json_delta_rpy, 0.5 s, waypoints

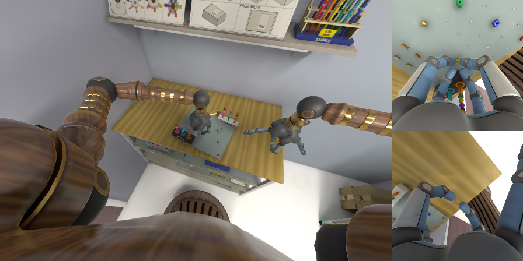R 493 -323 990, 0 1 -100, -98 22 0, 18, tips 0 -19 163, 146 0 157, 0 19 163, -146 0 158. L 549 77 904, 0 0 -100, -26 -97 0, 19, tips 0 20 179, 20 0 179, 0 -19 179, -19 0 179. Base. Camera 105 11 1619, 53 11 -84, 19 -98 0

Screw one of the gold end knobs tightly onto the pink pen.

{"right": {"position": {"x": 0.7, "y": 2.0, "z": 0.0}, "rotation": {"roll": -0.1, "pitch": 0.0, "yaw": 0.0}, "thumb": {"thumb_x": 0.0, "thumb_y": -0.1, "thumb_z": 0.0}, "index": {"index_x": 0.1, "index_y": 0.0, "index_z": -0.1}, "middle": {"middle_x": 0.0, "middle_y": 0.1, "middle_z": 0.0}, "ring": {"ring_x": 0.6, "ring_y": 0.0, "ring_z": 0.7}}, "left": {"position": {"x": 0.7, "y": 1.4, "z": -23.2}, "rotation": {"roll": -0.4, "pitch": -0.5, "yaw": 4.3}, "index": {"index_x": -0.1, "index_y": 0.0, "index_z": 0.0}, "middle": {"middle_x": 0.0, "middle_y": -0.1, "middle_z": 0.1}, "ring": {"ring_x": -0.3, "ring_y": 0.0, "ring_z": 0.2}}, "base": {"forward": 0.0, "left": 0.1, "turn_left": 0.0}}
